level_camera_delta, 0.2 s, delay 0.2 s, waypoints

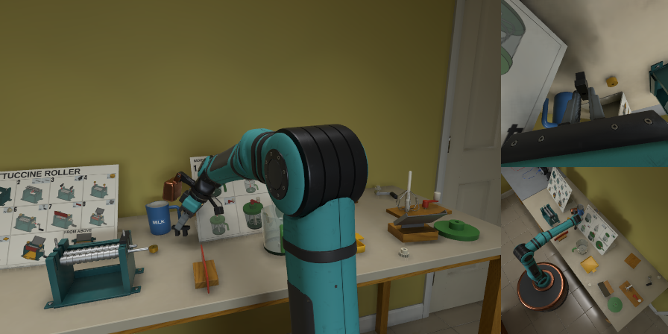R -246 406 933, -56 82 11, -19 0 -98, 15. Base. Camera 472, -1 23 97, 100 3 0

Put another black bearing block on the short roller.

R492482492500500500485
